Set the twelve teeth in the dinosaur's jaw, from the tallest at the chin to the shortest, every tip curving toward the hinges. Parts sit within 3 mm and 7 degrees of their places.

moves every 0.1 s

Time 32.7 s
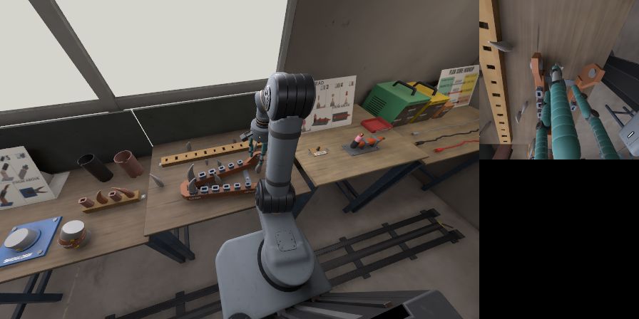C549 R525650379499600499593500464060e526545330

R505505502
hold
hold
hold
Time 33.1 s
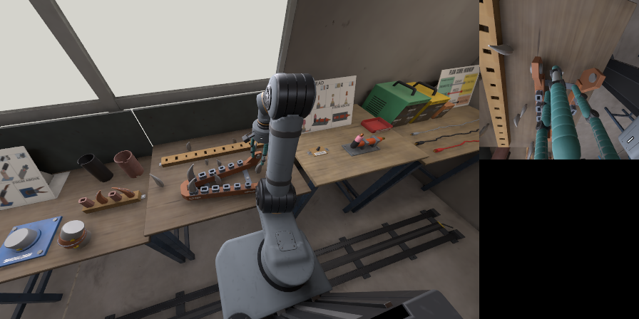C549 R526651380500600499594500466060e527545331

hold
R499509500500501501483
R499519500
R500531500
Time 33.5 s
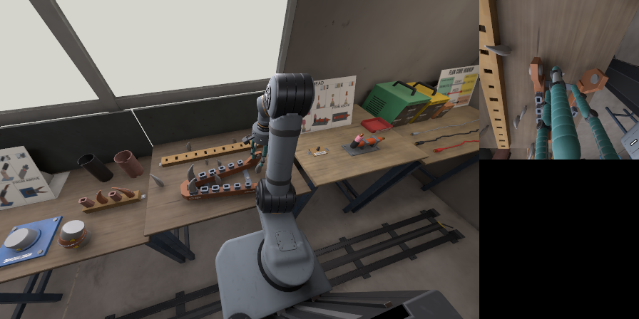C549 R526655380500600499594500465053e527546333

R499539500
R499538500
R500531500
R500521500
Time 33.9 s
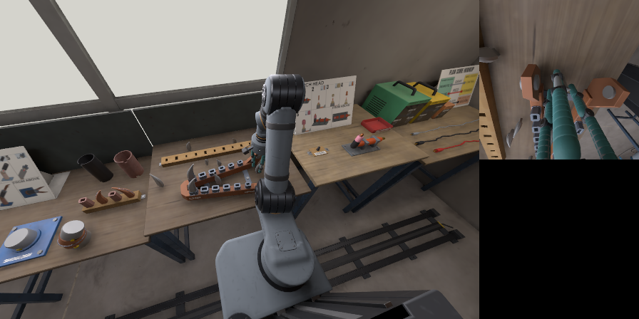C549 R526669380500600499594500465043e526551344

R500512500
R500505499
R500502499
hold
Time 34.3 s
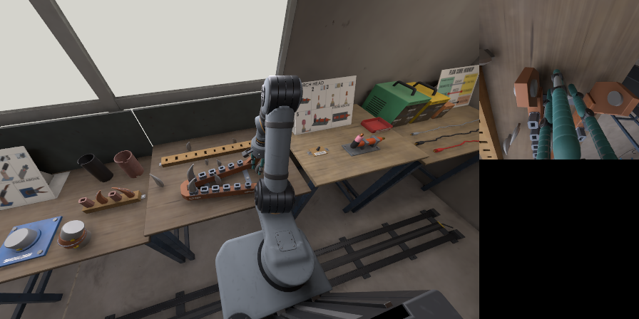C549 R526674380500600499594500465043e526552346

R500500501500501500460
R500500501500500500460
R500500500500500500460
R500500500500500500462
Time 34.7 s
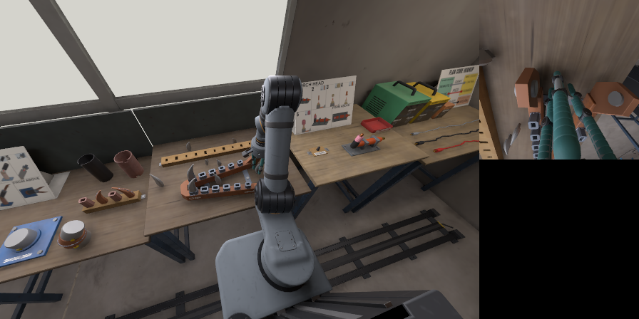C549 R526674380500600499593500464030e526552346

hold
hold
hold
hold
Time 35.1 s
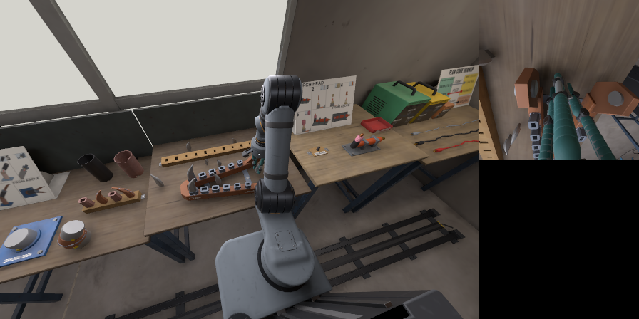C549 R526674380500600499593500464025e526552346

hold
hold
R499491499
R496481497
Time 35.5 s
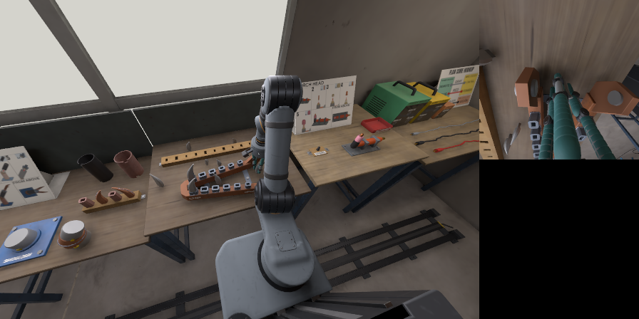C549 R526673380499600499593500465025e526551345

R483475490
R469473484500501500500
R460477479
R457482477499501500500
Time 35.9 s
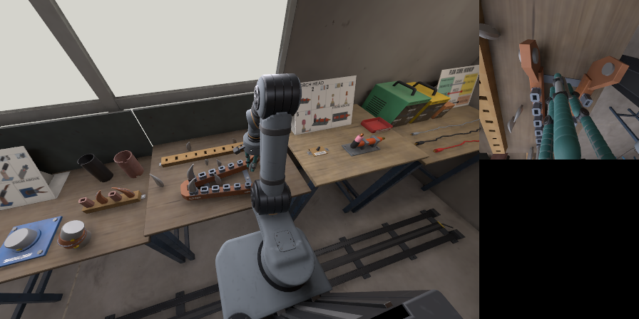C549 R517663375499600500593501464025e519546333

R456486476499501500500
R455488476499501500500
R454489476499501500500
R454490476500501501500
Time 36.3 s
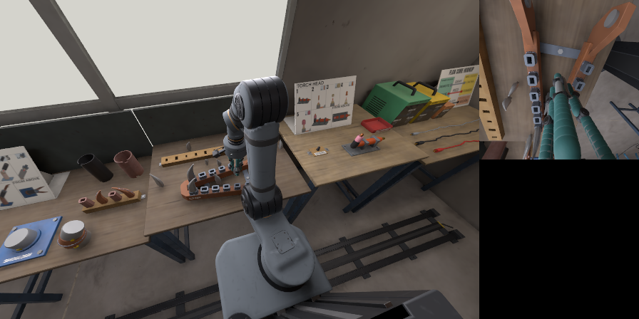C549 R495657364500600499592499462025e509544322

R455490476500502501500
R455489476
R455490476
R455493476499501500500
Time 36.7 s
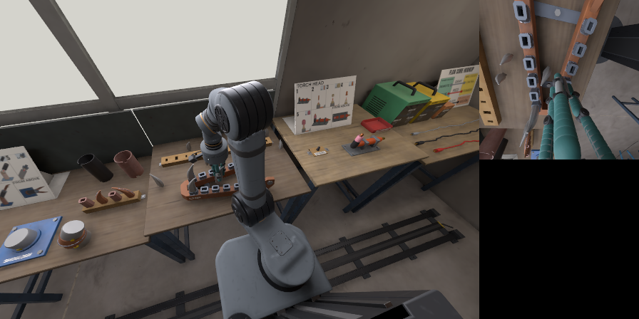C549 R475652353500600500592500460025e500543314

R459497478
R466502482500501501500
R478507488
R490508495
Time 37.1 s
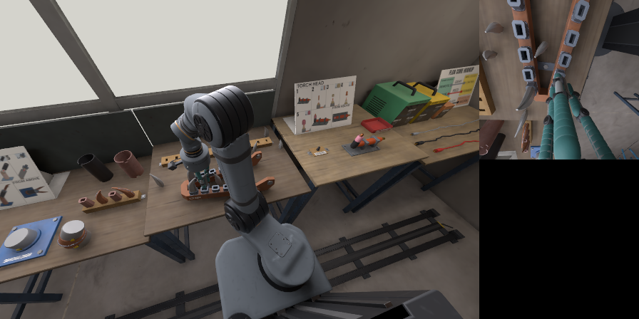C549 R460653346501600500591499459025e492544311

R497506499
hold
hold
hold
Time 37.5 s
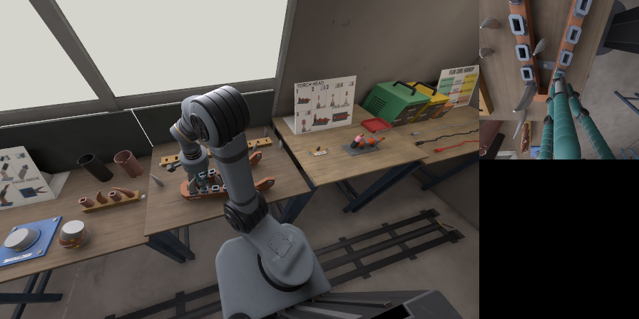C549 R459655345500600499591500459025e491544312

hold
hold
R501501499
R501504498
R501505499
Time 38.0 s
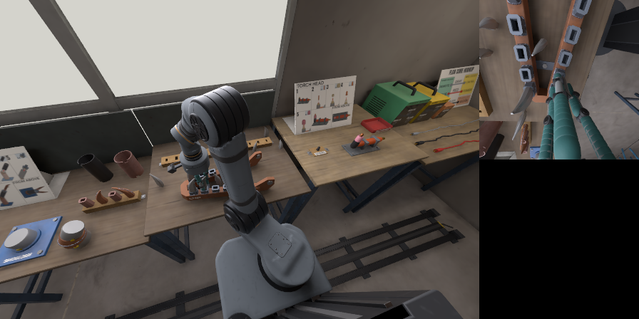C549 R459656345500600499591500459025e490544312

R500505500
R500505500
R500505500
R500505499
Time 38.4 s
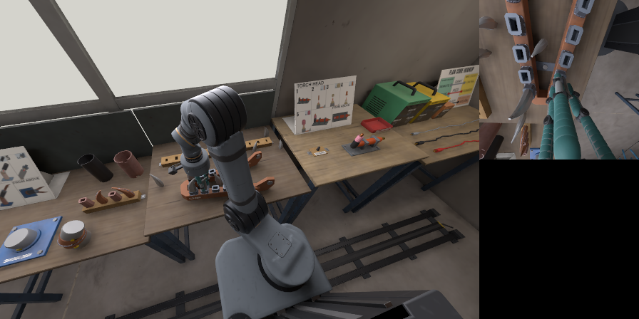C549 R459659345500600500591500459025e489545313

R500505499
R500505499
R500505499
R500504499
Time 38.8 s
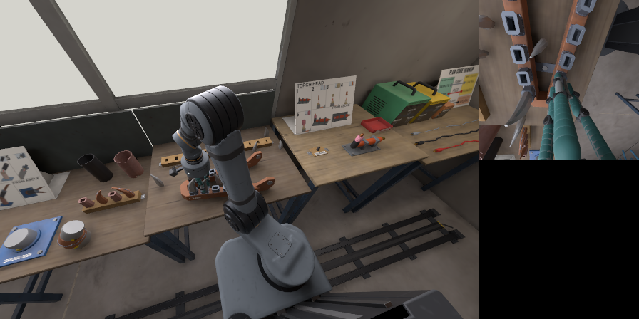C549 R459661345500600500591500459025e488546314

hold
R500500499
hold
hold
R500499500500500500500
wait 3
R500500500500500500515
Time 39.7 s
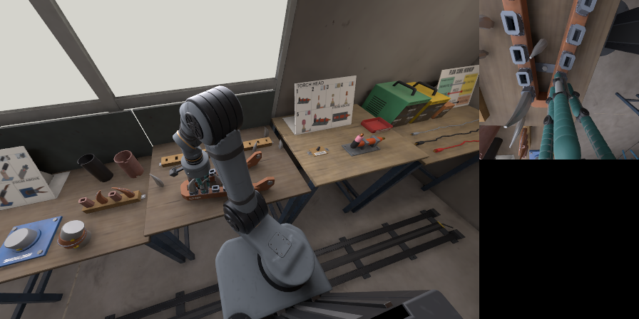C549 R459662345500600500591500459025e488546315

hold
hold
hold
hold
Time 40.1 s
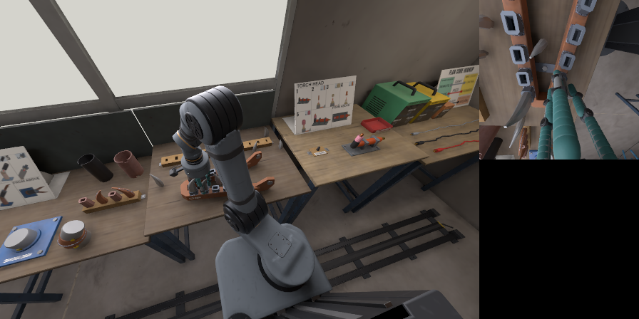C549 R459662345500600500591500459040e488546315

hold
R500491499
R500480499
R501466499
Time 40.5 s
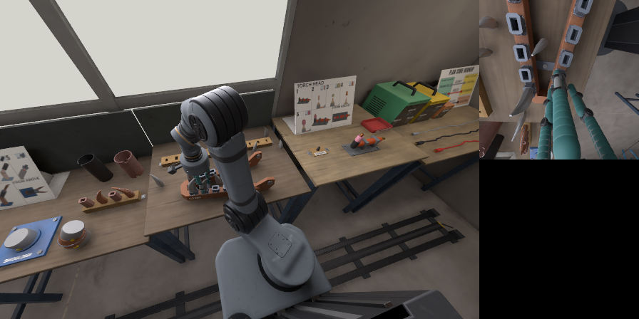C549 R459655345500600500591500459040e490545312

R502457501
R505456507500501499500
R511463515500502499500
R521479527500503498500
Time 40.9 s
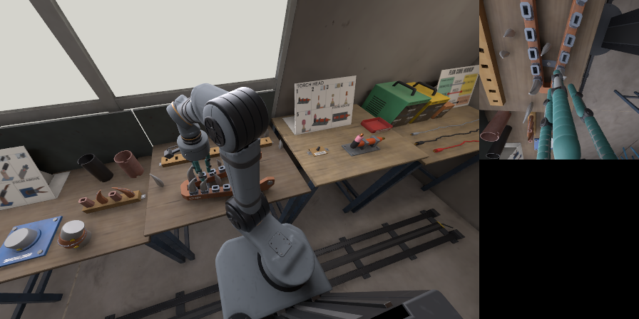C549 R463638350500600501590501457040e498542307

R530494538501505497500
R533502542502506497500
R532505541503507497500
R532506541503508496500
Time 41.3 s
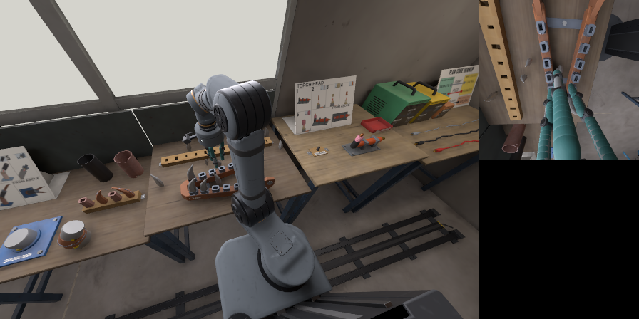C549 R477639367505600503586498448040e501543316

R532506542504508496500
R531506541504508497500
R532506541504508497500
R532506540505508497500
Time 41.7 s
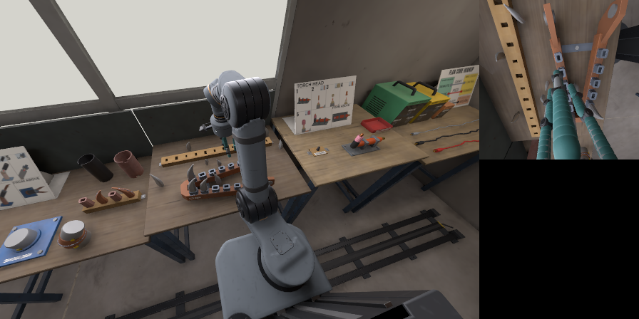C549 R491641385510599507579496438040e503546327

R532507541505508497500
R532506541505509497500
R531506541505509497500
R531506541506509497500
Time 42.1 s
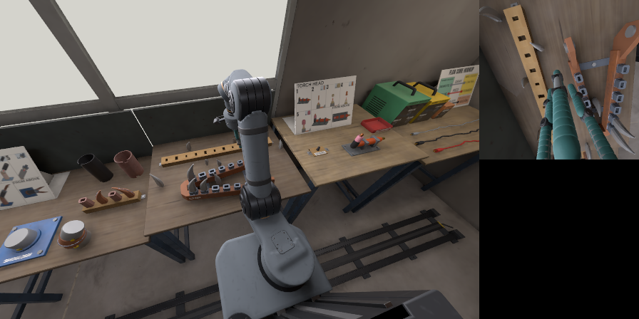C549 R505644403516598511569497428040e506551339

R531506541506508497500
R532506541506508497500
R532506541506508497500
R532506541506508498500
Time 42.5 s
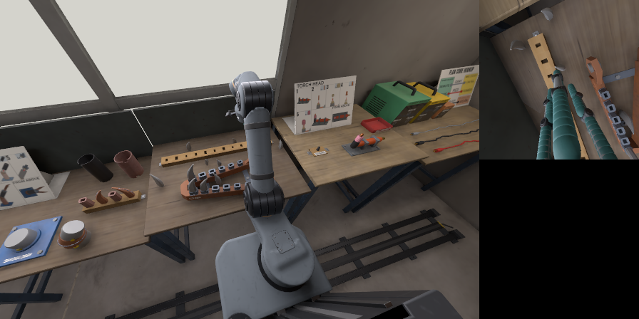C549 R519647421522596516559500420040e510558352

R530506541506507498500
R531506541505506498500
R530506541505506498500
R528506538505505499500
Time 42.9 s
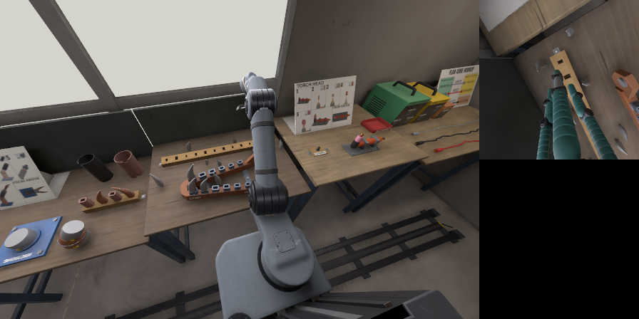C549 R533650438526595519551503414040e517569364

R523504532504503499500
R517503524503502499500
R510502516
R505500509502500499500
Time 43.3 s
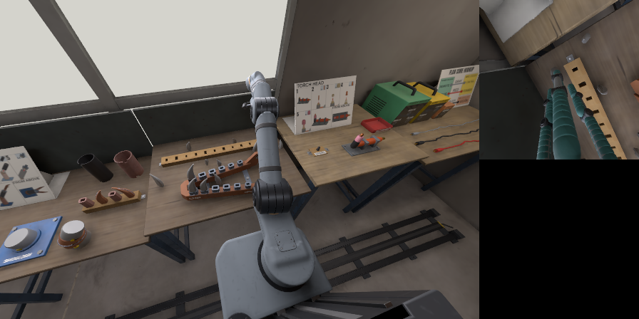C549 R540651447528594521548505413040e522580372

hold
R499499501501500500500
hold
hold
hold
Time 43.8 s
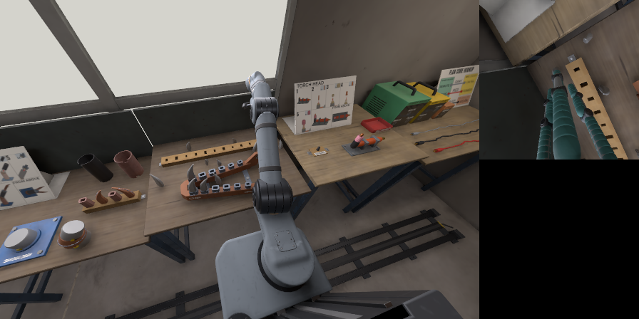C549 R540651448528593522548506413040e521580372

R492500494499499500520
R482500488499497500500
R469500481498495500500
R461499475496493500500
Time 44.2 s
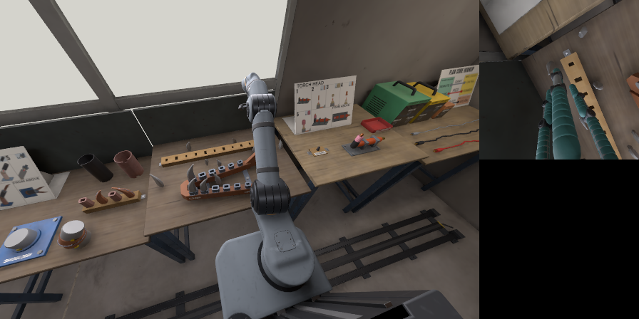C549 R533651443527594521552505415052e517575368

R457500473495491500500
R456500472495491500500
R455500471495490500500
R455500471495489500500
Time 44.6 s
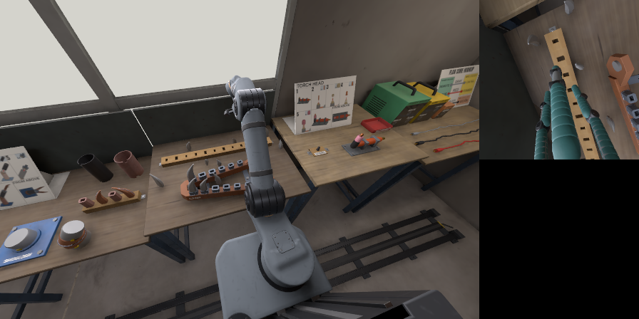C549 R513651431524595519564499423060e507567360

R456500471494489501500
R456500471494488501500
R456500471494488501500
R456500472495488501500
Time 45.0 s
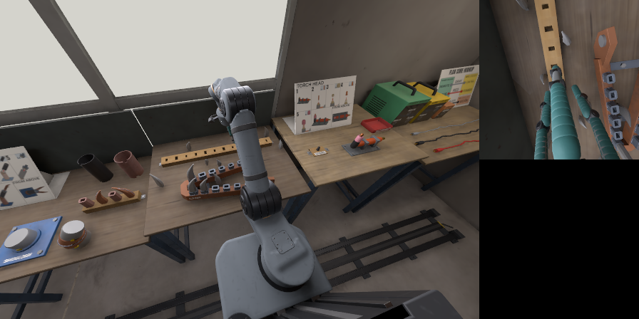C549 R494651418520597516577495436060e498563353

R457501472495487501500
R457500472494487501500
R456500471494487501500
R456500472495487502500
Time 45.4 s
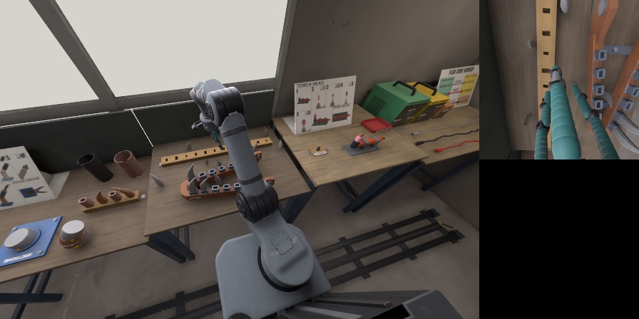C549 R474651406516598512588491453060e489561347

R456500472495487502500
R456500472495486502500
R455500471496486502500
R456500472496487502500
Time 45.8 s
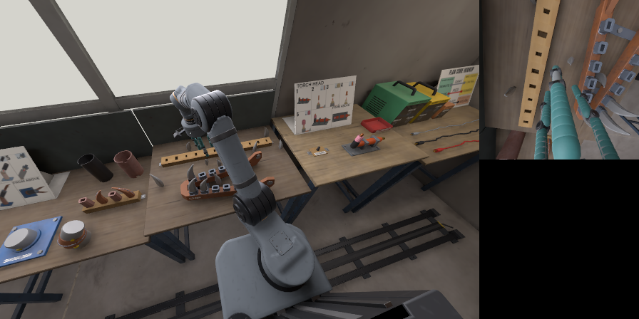C549 R455651394511599508596491474060e480561342

R456500471496487502500
R456500472496487502500
R456500472497487503500
R456500472497488503500
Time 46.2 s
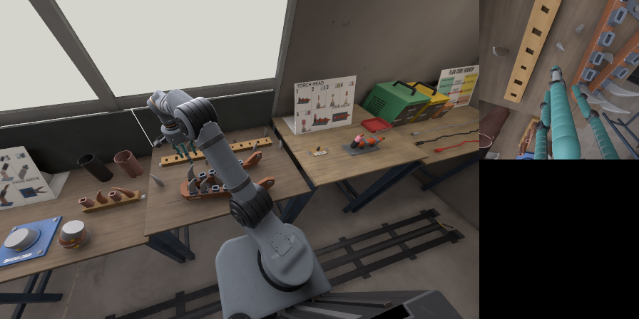C549 R435651381507600505600494494060e471564337

R456500472497489503500
R456500472497489502500
R456500472498489502500
R457500472498490503500
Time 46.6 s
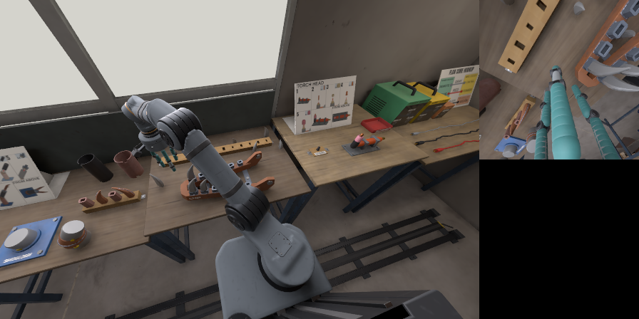C549 R416651369503600501599497511060e460569332

R461499475498492502500
R465499478499494502500
R475501484499496502500
R484500490499497501500
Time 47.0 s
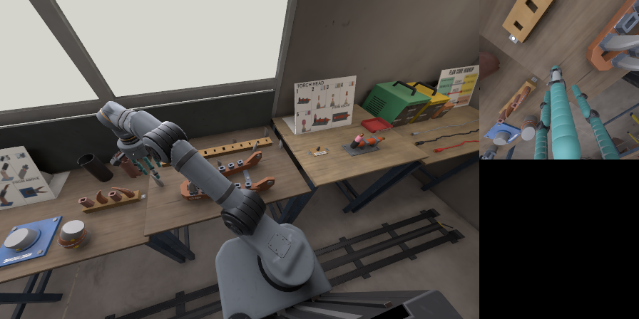C549 R401651359501600499598499521060e450576328

R493500497
R497500499
hold
hold
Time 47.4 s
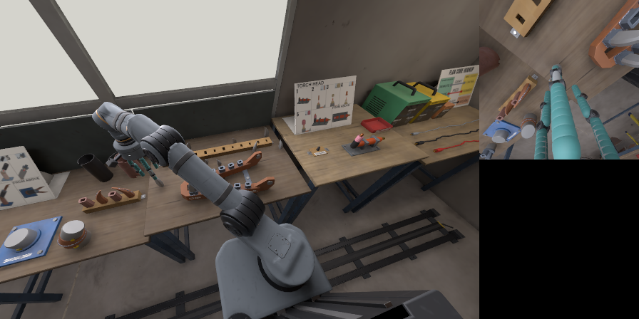C549 R399651358501600499598500522060e448578328

hold
R500509501500500501482
R500519501
R500531501
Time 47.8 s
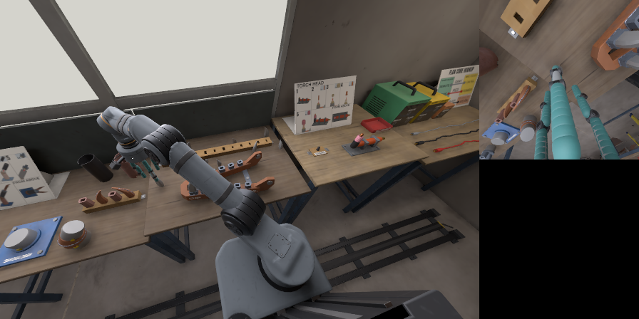C549 R399656358500600499598500522060e449578328

R500540500
R499539500
R499531500
R500520500
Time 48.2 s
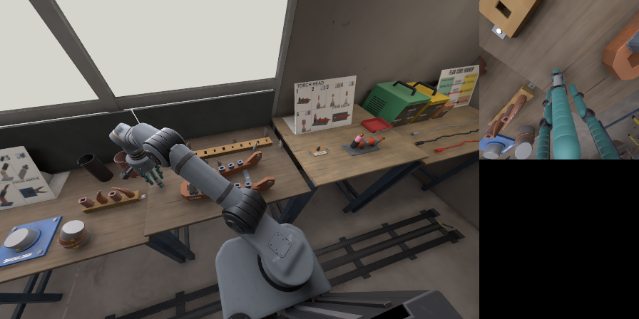C549 R399672358500600499598500522042e447582330

R500512500
R500506500
hold
hold
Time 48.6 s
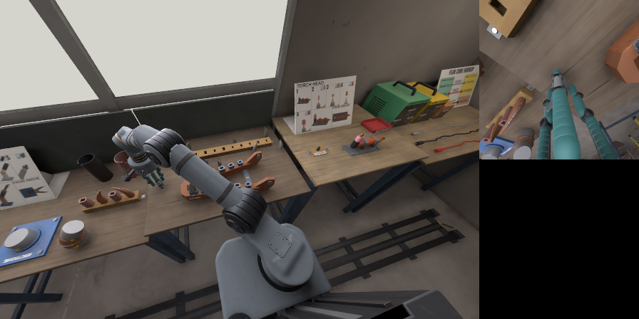C549 R399674358500600499598500522042e447583330

R500500500500500500460
R500500500500500500460
R500500500500500500460
hold
